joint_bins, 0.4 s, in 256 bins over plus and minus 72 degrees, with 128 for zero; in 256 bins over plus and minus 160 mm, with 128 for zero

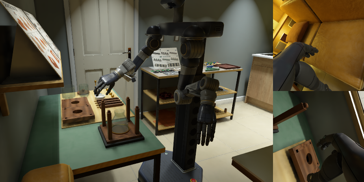R joints 21 39 -74 104 -9 -80 26, 527 -33 166, 42 -29 -86, 85 46 26, 74, tips 14 2 125, 24 91 125, 6 91 125, -10 40 66, -22 39 59. L joints 84 -6 -8 123 17 -84 -27, 223 481 86, 0 0 -100, -70 -72 0, 96, tips 15 12 123, 21 -106 124, 4 -106 125, -13 -107 122, -28 -104 102. Torso joints 615. Base. Camera 810 1046 547, -41 -86 -32, -90 43 0

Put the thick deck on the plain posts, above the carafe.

123 131 146 112 142 128 138 195 128 128 128 128 128 128 128 128 128 128 128 128 128 128 128 128 128 128 128 128 128 128 255 128 128 128 128 128 128 128 128 128 128 128 128 128 128 128 128 128 128 128
